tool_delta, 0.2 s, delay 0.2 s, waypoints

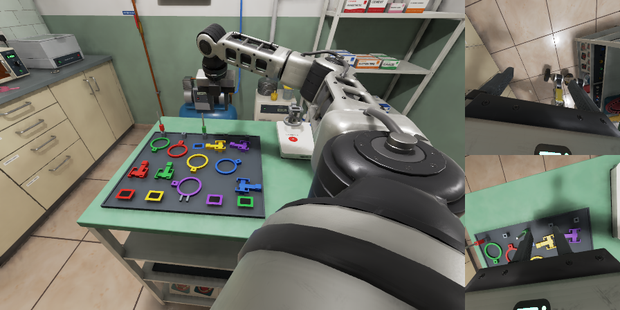R -46 277 595, 2 96 29, 100 0 -9, 40. L -517 214 -160, 0 100 0, 57 0 82, 110. Base. Head -55 40. Camera 1282, 0 64 77, 100 0 0

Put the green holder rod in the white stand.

R476441532500502501500 L500500500 B500500500
